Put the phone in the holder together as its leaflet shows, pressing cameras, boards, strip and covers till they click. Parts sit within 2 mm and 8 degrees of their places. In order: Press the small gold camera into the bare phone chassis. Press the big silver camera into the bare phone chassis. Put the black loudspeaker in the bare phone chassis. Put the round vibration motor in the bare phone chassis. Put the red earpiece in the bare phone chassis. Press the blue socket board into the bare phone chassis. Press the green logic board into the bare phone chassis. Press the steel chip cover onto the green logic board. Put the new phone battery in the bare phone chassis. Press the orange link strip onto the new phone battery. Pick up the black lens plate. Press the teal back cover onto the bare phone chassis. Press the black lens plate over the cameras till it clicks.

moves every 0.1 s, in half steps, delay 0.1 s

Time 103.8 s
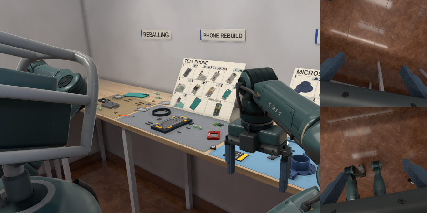C518 R542596398499600500572500431110e549553324 L390598513500600501428500569110e435551454

hold
R500496500 L500496500
R500484500e500484500 L500484500e500484500
R500468500e500466500 L500468500e500466500
R500456500e500456500 L500454500e500456500
R500448500e498454501 L500448500e497454499
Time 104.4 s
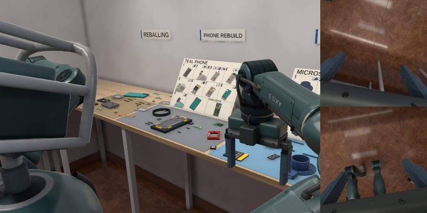C518 R542591398499600500572500430110e549549324 L390593513500600501428500569110e435547454

R500450500e498456501 L500450500e497456499
R500458500e500460500 L500458500e500460500
R500462500e500460500 L500462500e500460500
R500462500e500460500 L500462500e500460500
R500462500e500462500 L500462500e500460500
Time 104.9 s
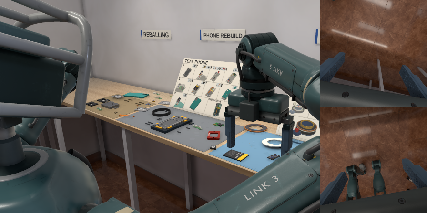C518 R542578398499600500572500430110e549537324 L390580513500600501428500569110e435535454

R500462500e500462500 L500464500e500462500
R500470500e502464499 L500470500e503466501
R500484500e504476498 L500484500e504476503
hold
hold
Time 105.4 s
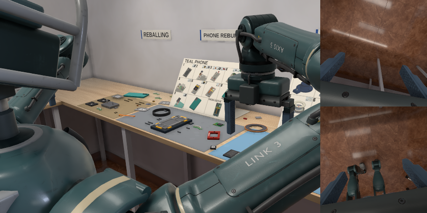C518 R542571398499600499572500431110e549528324 L390573513500600501428500569110e435526454

hold
hold
hold
B501501500
B502502499
B503505498
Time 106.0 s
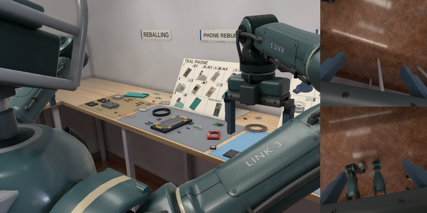C518 R542571398499600500572500431110e549528324 L390573513500600501428500569110e435526454

B505507497
B507509497
B509512496
B511514495
B513516495
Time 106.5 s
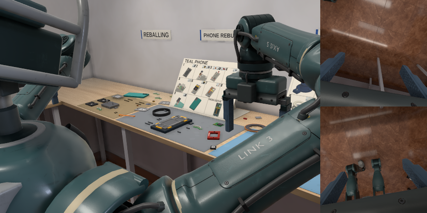C518 R542571402499600500571500430110e548528328 L391573518500600501429500570110e436526459

B514518494
B515520493
B516522492
B518523492
B520525491
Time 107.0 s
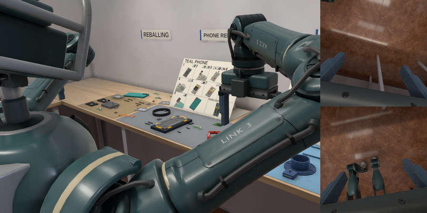C518 R541571412499600500569500428110e546528338 L394573533500600501430500572110e437526472

B521527490
B522529490
B524530490
B525532489
B526533488
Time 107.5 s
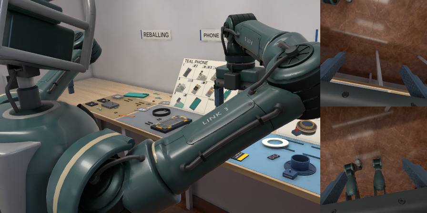C518 R541571427499600500567500425110e543528353 L398573553500600501433500574110e439526491

B526534488
B527535487
B528536487
B529537487
B530538487
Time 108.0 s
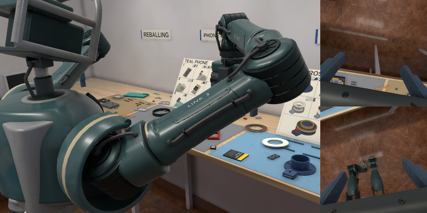C518 R542571446499600500563500422110e540528372 L405573579500600501437500578110e443526514

B530538486
B530539486
B531539486
B531539486
B531540486
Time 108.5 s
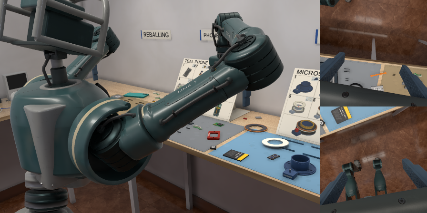C518 R543571467499600500559500419110e538528393 L414573607500600501441500581110e448526540

B531540486
B531539486
L500500500 B530539486
B530539486
B530538487
